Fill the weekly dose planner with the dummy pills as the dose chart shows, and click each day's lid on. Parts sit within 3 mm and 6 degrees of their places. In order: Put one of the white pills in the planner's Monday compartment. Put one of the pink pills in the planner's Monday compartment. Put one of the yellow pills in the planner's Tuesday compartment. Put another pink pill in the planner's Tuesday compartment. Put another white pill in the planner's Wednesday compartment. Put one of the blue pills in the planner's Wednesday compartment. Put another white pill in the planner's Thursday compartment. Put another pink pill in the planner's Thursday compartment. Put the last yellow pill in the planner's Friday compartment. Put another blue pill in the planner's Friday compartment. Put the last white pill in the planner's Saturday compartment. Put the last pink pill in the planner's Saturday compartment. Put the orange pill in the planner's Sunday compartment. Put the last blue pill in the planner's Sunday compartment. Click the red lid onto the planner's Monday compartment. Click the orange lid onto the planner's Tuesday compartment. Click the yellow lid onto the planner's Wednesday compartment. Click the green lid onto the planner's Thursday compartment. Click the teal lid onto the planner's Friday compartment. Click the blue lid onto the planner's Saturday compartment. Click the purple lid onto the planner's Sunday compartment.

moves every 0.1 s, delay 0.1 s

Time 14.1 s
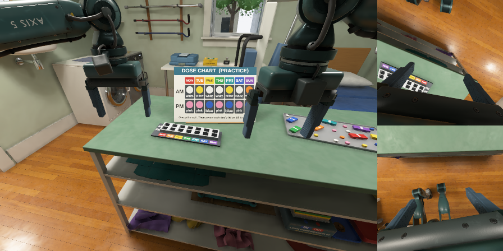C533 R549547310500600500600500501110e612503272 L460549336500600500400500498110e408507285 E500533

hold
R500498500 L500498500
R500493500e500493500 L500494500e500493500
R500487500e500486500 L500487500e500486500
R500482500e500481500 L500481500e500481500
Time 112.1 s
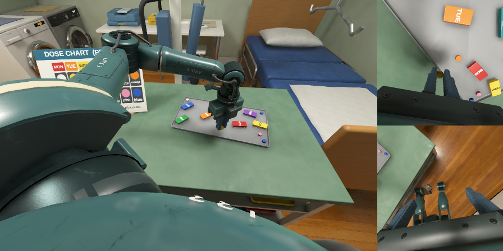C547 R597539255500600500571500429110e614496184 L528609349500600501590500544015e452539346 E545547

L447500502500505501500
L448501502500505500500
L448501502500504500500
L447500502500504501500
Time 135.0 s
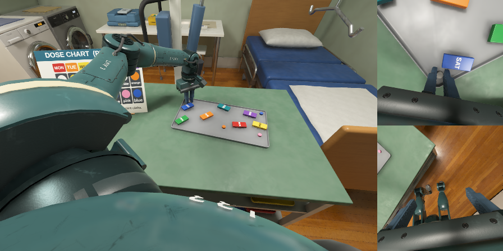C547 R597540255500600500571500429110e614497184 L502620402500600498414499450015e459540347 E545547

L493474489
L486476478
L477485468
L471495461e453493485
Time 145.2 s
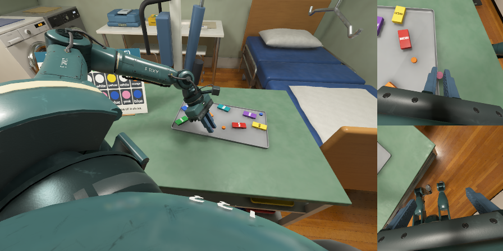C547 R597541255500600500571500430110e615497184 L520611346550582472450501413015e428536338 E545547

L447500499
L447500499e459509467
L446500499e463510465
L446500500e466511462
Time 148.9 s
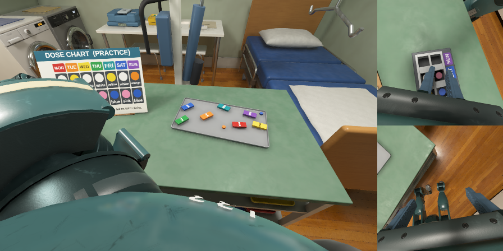C547 R597540255500600500571500429110e614497184 L392614342550582470449499414025e393545293 E545547

L529489503501500501500
L539495505
L546498506501500501500
L551499507501500501500e500503500
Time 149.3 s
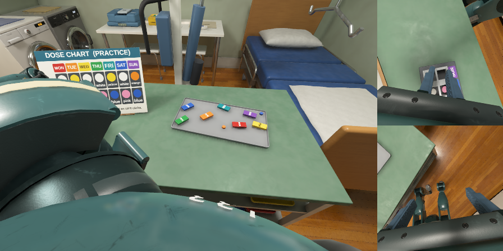C547 R597540255500600500571500429110e614497184 L406611344548583471449499414025e392542290 E545547

L553499507501500501500
L553500508501500501500
L553500507501499501500
L553500507501499501500
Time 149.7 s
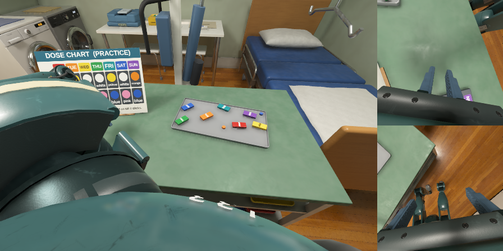C547 R597541255500600500571500429110e614497184 L429611348546584472449499414025e393543293 E545547

L553500507501500501500e507502520
L553500507501500501500e509503523
L553499507501500501500
L553499507501500501500
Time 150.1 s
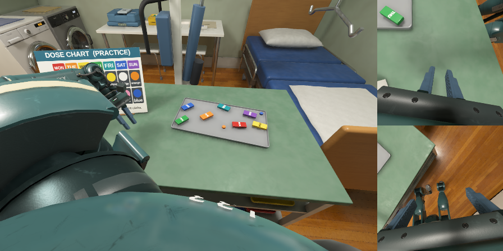C547 R597540255500600500571500429110e614497184 L452610351544586473449499414025e396542303 E545547

L553500507501500501500
L553500507501500501500
L553500507501499501500
L553500507502499501500
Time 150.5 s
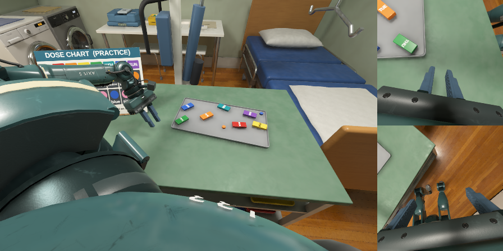C547 R597540255500600500571500429110e614497184 L475610354542587474449499414025e405539318 E545547

L552500507502500501500
L552499507501500501500
L553500507501500502500
L553500507
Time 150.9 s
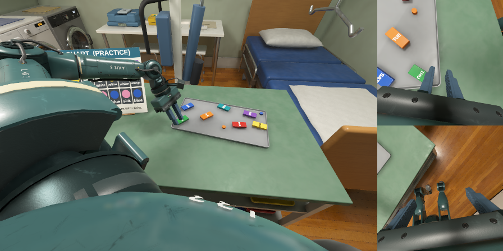C547 R597540255500600500571500429110e614497184 L498610357540589476450499414025e421537333 E545547

Re500500499 L553499507501500501500e544492527
L552500507501499501500
L549499507502499501500
L544501506501500501500
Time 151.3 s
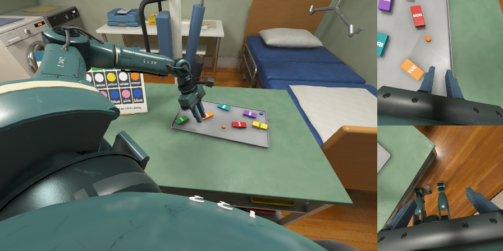C547 R597540255500600500571500429110e614497184 L521610361538590477450499413025e440535343 E545547

L535506505501500501500
L524511503
L512508501
hold
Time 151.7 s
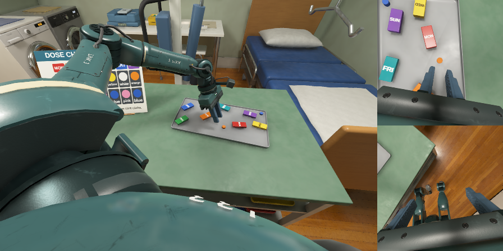C547 R597540255500600500571500429110e614496184 L535613363536591478450499413025e452536347 E545547

L500500501
hold
L502501499
L510507494
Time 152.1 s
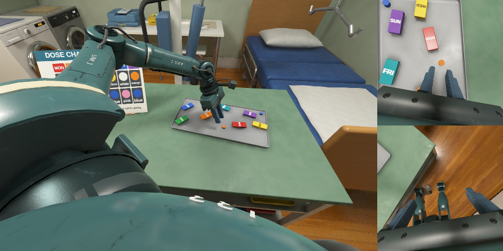C547 R597540255500600500571500429110e614497184 L535614363537591479450500413025e452536347 E545547

L517513489
L514515491
L507514495501500500495
L503509498
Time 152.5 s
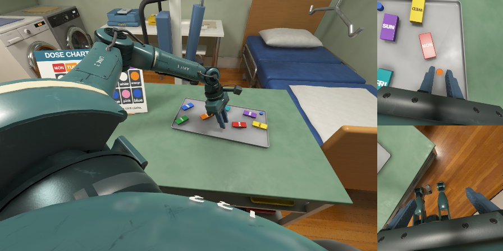C547 R597540255500600500571500429110e614497184 L541619360536591479450500413025e457538347 E545547

L501505499
hold
hold
L500499500500500500496
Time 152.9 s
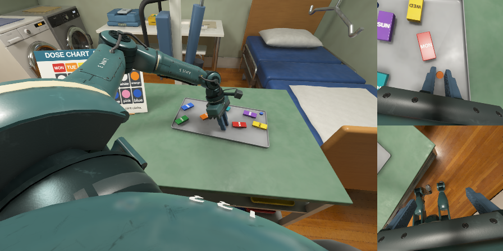C547 R597540255500600500571500429110e614497184 L541621359537591479450501413020e458539347 E545547

hold
L500500500500500500496
hold
L500498500500500500496
L500489500500500500505e498492500
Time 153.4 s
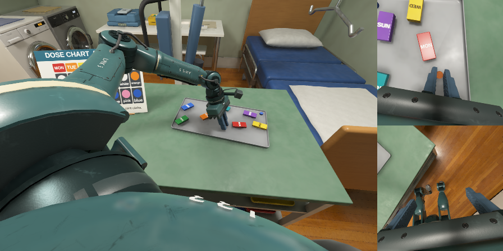C547 R597540255500600500571500429110e614497184 L541621359537591479450501413015e458539347 E545547

L498479500e493488500
L487477500500497500500e482488497
L474480499499493500500
L461488498499489500500
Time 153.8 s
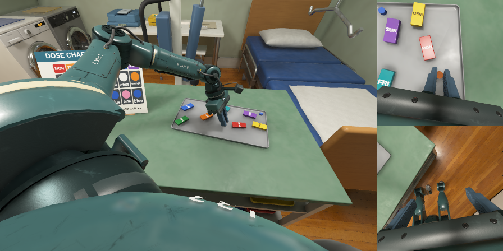C547 R597541255500600500571500429110e614497184 L537613359537591481453501412015e450534346 E545547

L452496497500487500500
L448499497500486500500
L446500497500486500500
L446500497499486500500
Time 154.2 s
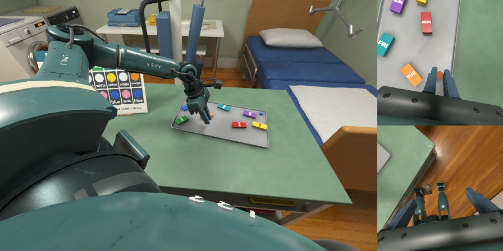C547 R597541255500600500571500429110e614497184 L517611358541591489471501404015e426535337 E545547

L446500497499486501500
L446500497500486501500e454515457
L446500498500485500500
L446501497500485500500
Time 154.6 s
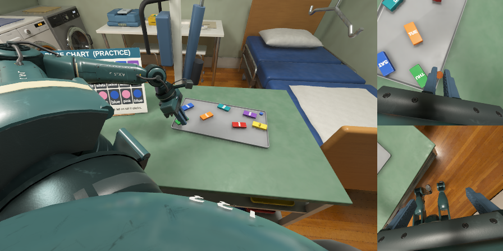C547 R597540255500600500571500429110e614497184 L493610356542591497493501400015e405541318 E545547

L446501497500486501500
L446500497500486501500e475512450
L446500497499485500500
L446501497499485500500
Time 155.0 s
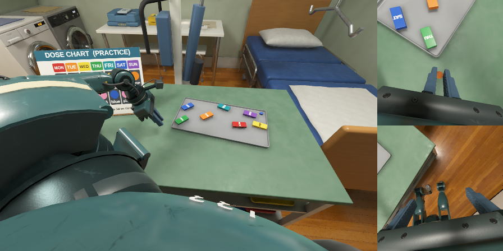C547 R597540255500600500571500430110e614496184 L469610354542591507515500401015e394546296 E545547

L446501498500486500500
L446500498500486500500e491503456
L445500497500485501500e495503461
L446500497500485501500e497501465
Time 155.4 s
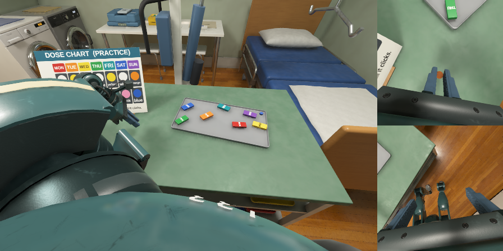C547 R597540255500600500571500429110e614497184 L445610353540590515537500407015e390547277 E545547

L446500497500485500500e499500469
L446500497500486500500e499491475
L447501497500486500500e498477482
L450501498500486500500e498469490
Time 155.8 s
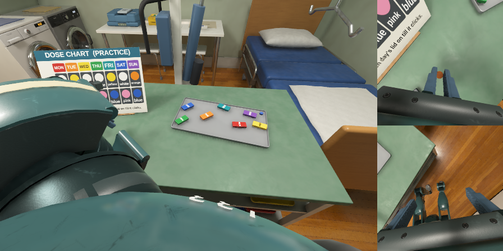C547 R597540255500600500571500429110e614497184 L422610351535590524556500417015e389542266 E545547

L454501498500487500500e499476494
L464506499500490501500e500486498
L475511499500493501500e500491502
L487509499e500496502
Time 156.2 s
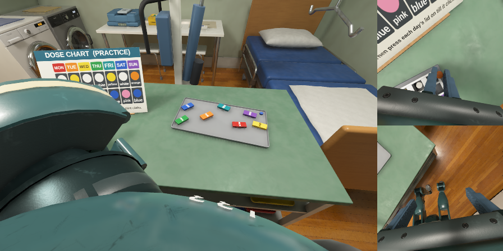C547 R597540255500600500571500430110e614497184 L404612350530591529569500428015e389535265 E545547

Le500498501
hold
hold
hold
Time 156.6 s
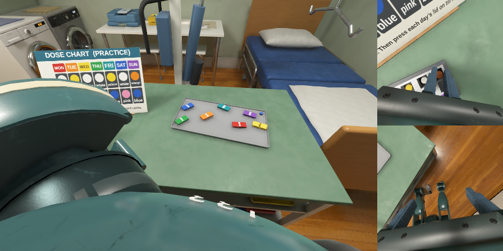C547 R597540255500600500571500429110e614497184 L402614350530591530571500429015e389534265 E545547

hold
L500502501
L499505501e500496505
Le500492505
L499502500500500499510
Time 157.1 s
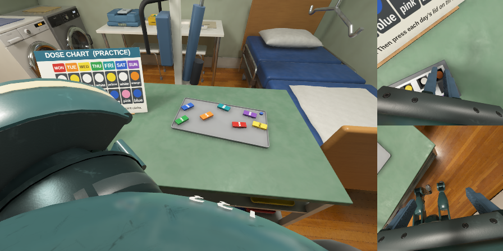C547 R597540255500600500571500429110e614496184 L402614350530591530570500429015e389532266 E545547

hold
hold
hold
L502499500500499501496
